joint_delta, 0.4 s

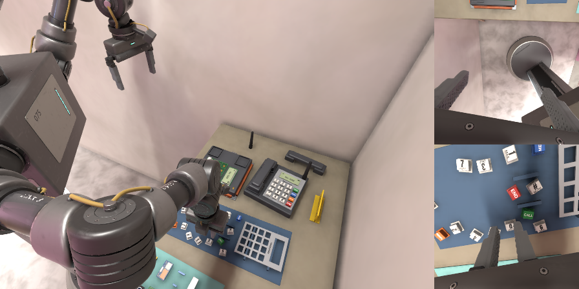R joints 107 36 -126 103 -61 8 -82, 520 -297 54, 0 1 -100, 84 -55 -1, 22. L joints 148 12 -104 112 -65 52 145, 375 70 395, 0 0 -100, -76 -65 0, 110. Torso joints 744. Base. Camera 495 -614 754, 12 69 -71, 98 -19 -1

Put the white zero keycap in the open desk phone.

R479518514497488479480500 L500499501500500500501500 B500500500
